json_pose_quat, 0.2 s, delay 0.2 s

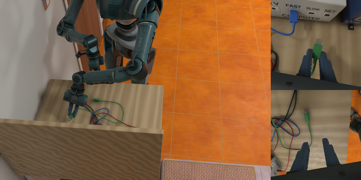R 331 126 967, 8 24 -97, -72 -66 -23, 29. L 562 163 891, 51 10 -85, 42 -90 15, 16. Base. Camera 969 1038 2162, -45 -45 -77, -69 73 -2
{"right": {"position": [0.331, 0.126, 0.967], "rotation": [0.129, -0.910, 0.394, 0.010], "gripper": 0.029}, "left": {"position": [0.562, 0.163, 0.891], "rotation": [0.015, 0.935, 0.228, 0.270], "gripper": 0.016}, "base": [0.000, 0.000, 0.000]}

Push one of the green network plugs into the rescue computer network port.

{"right": {"rotation": [0.130, -0.910, 0.394, 0.011]}, "left": {"position": [0.621, 0.157, 0.873], "rotation": [-0.096, 0.906, 0.313, 0.269], "gripper": 0.000}}
